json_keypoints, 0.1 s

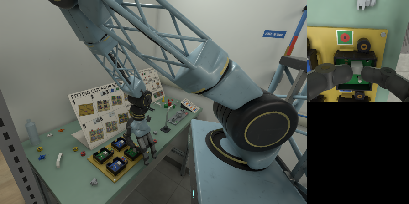R 397 -201 38, 2 8 -100, -89 45 2, 10, tips 0 -19 158, 30 95 177, 0 14 160, -30 94 176. Base. Camera 250 362 584, 12 -89 -43, -98 -17 8
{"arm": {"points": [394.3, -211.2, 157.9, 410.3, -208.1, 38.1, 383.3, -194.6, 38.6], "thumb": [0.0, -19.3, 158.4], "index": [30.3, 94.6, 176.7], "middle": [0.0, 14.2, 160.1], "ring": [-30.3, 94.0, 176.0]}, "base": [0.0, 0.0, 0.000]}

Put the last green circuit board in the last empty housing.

{"arm": {"points": [394.0, -211.3, 158.1, 405.6, -206.0, 38.4, 387.7, -197.0, 38.7], "thumb": [0.0, -14.5, 155.9], "index": [30.3, 94.5, 176.7], "middle": [0.0, 8.0, 156.3]}}
